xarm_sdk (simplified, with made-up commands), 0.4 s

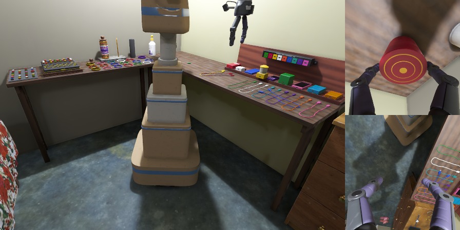R 307 -338 1033, 0 0 -100, 64 77 0, 89, tips 0 -53 146, 0 53 146. L -2 732 815, 7 19 -98, -93 38 1, 97, tips 0 58 145, 0 -55 146. Base. Camera 37 -1197 1142, 0 87 -49, 100 1 3
right.set_servo_cartesian([307.2, -337.9, 1032.9, 179.8, 0.1, 140.0])
right.set_gripper_position(601)
right.move_thumb(0.0, -53.2, 146.1)
right.move_index(0.0, 52.7, 146.5)
left.set_servo_cartesian([-2.2, 731.9, 814.7, 179.7, 11.7, -112.4])
left.set_gripper_position(652)
left.move_thumb(0.0, 58.4, 145.5)
left.move_index(0.0, -54.9, 146.4)
base.move(0.0, 0.0, 0.0)

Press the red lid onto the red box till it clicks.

right.set_servo_cartesian([307.2, -337.9, 1032.9, 179.9, 0.1, 140.0])
right.set_gripper_position(603)
right.move_thumb(0.0, -53.3, 146.1)
right.move_index(0.0, 52.7, 146.4)
left.set_servo_cartesian([-2.8, 732.1, 828.4, 179.6, 11.6, -112.4])
left.set_gripper_position(850)
left.move_thumb(0.0, 73.1, 146.2)
left.move_index(0.0, -73.5, 146.6)
base.move(0.0, 0.1, 0.0)
